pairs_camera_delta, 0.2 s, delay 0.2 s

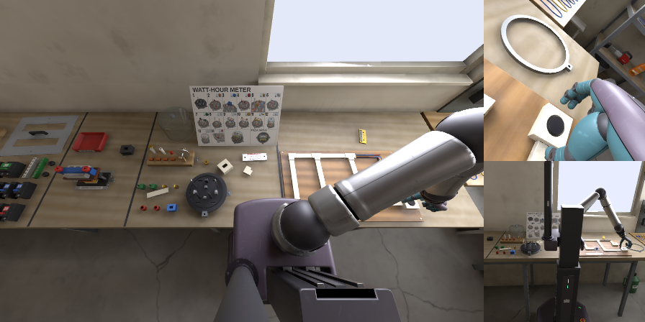R 742 172 752, 0 46 89, 100 0 0, 68, tips 15 5 124, 23 88 125, 6 88 125, -10 40 66, -21 39 59. Base. Head 0 63. Camera 1658, 0 -45 -89

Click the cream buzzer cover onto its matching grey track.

position x=+0 y=+0 z=+0 grip=-26 thumb thumb_x=+0 thumb_y=+14 thumb_z=+0 index index_x=+0 index_y=-13 index_z=+0 middle middle_x=+0 middle_y=-13 middle_z=+0 ring ring_x=+0 ring_y=+0 ring_z=+0 little little_x=+0 little_y=+0 little_z=+0 | base forward=+0 left=+0 turn_left=+0.0 | head pan=+0.0 tilt=-0.1
